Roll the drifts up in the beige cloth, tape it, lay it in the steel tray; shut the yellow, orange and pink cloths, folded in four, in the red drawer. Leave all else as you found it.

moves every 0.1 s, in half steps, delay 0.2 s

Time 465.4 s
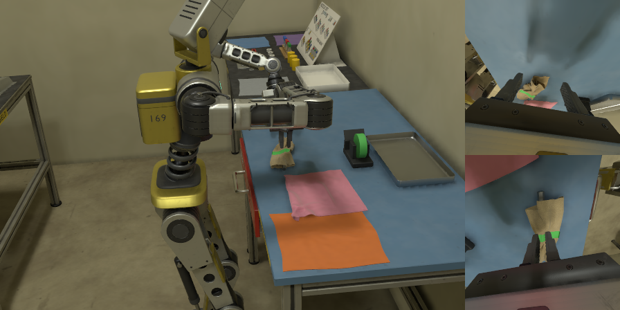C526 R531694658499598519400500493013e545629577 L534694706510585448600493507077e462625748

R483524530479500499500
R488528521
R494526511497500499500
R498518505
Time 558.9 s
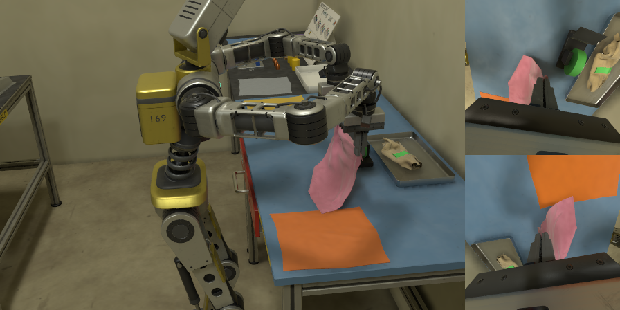C526 R578665583500600506401500489003e534615523 L572664637501600494599500511002e533616701

R495452504 L500452504497504499500
R496450506503502501500 L500452504
R497452504 L502452504498502501500
R497450504503502501500 L502454504498502501500
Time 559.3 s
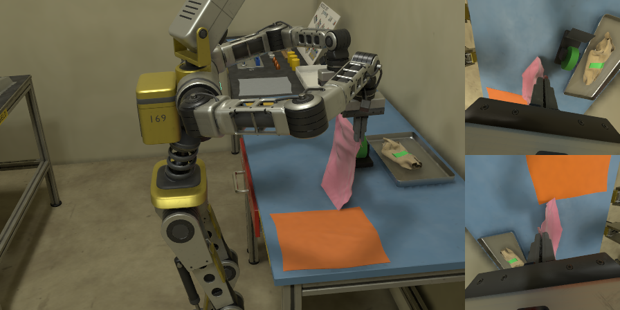C526 R577656584499600508400500490003e534612523 L572655638501600492600500509002e532612701

R497452504 L500454504498502501500
R498456505502502499500 L500456504497502499500
R497462504502504499500e498478505 L502460504497502499500
R497468504 L502470504
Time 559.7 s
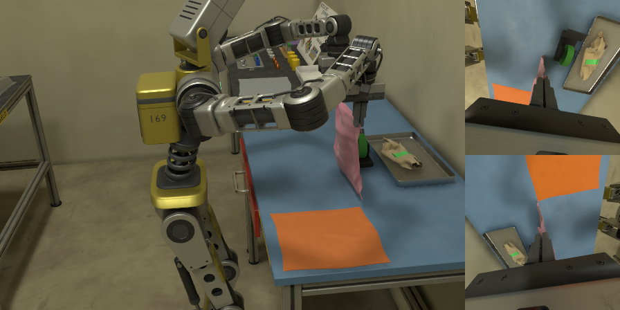C526 R577644585499600510400500492003e534607525 L572644639501600490600500508002e531607701

R499478503 L501480502
R500488500 L501490502500502500500
hold
R500500500
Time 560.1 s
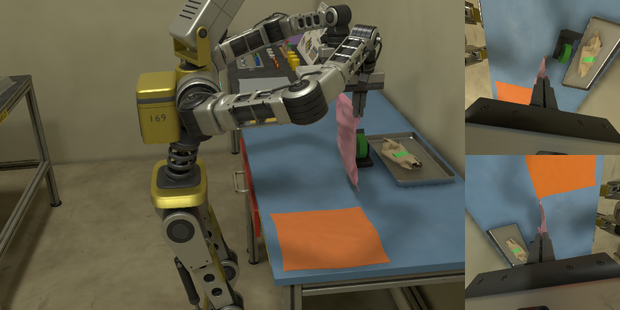C526 R576639585499599510400500493003e534605526 L573639639501599490600500507002e531605700

hold
hold
hold
hold
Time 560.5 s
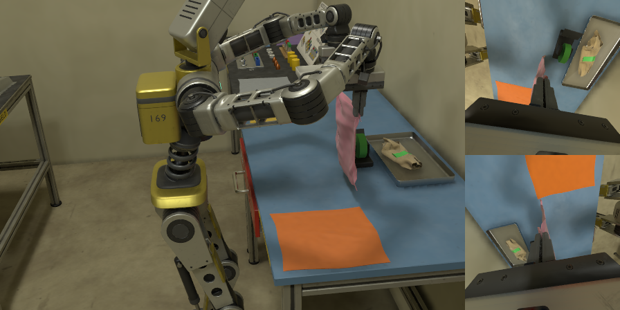C526 R576639585499599510400500493003e534605526 L573639639501599490600500507002e531605700

hold
hold
hold
hold
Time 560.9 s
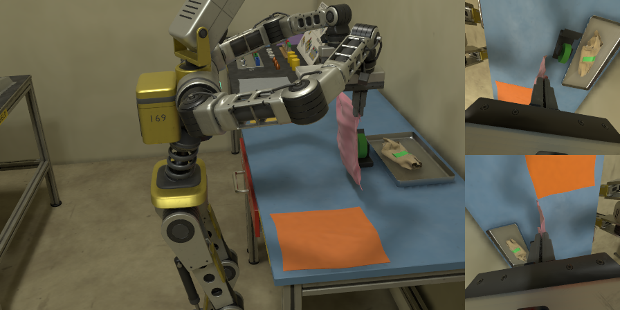C526 R576639585499599510400500493003e534605526 L573639639501599490600500507002e531605700

hold
hold
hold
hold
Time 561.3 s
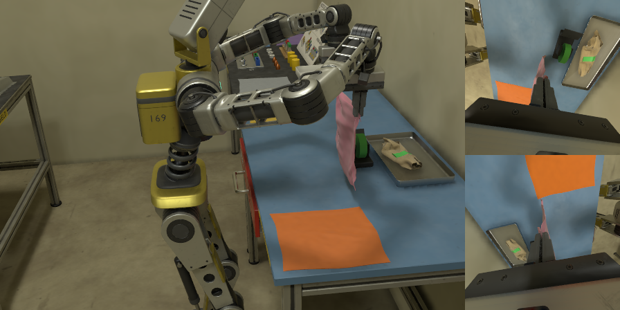C526 R576639585499599510400500493003e534605526 L573639639501599490600500507002e531605700

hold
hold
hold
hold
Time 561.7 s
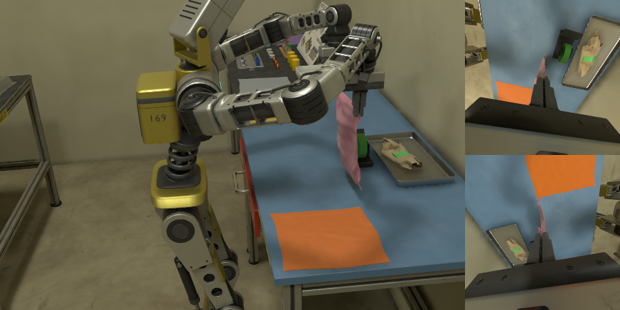C526 R576639585499599510400500493003e534605526 L573639639501599490600500507002e531605700

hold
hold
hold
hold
